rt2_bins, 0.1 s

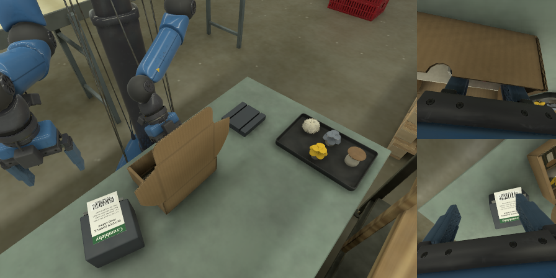R 504 -236 1021, 0 0 -100, 0 100 0, 94. L 445 50 859, 51 23 -83, -41 91 0, 50. Base. Camera 907 -26 1476, -60 23 -77, 38 93 -2

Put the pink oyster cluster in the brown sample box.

0 128 128 128 128 128 128 0 128 128 127 128 128 128 122 128 128 128
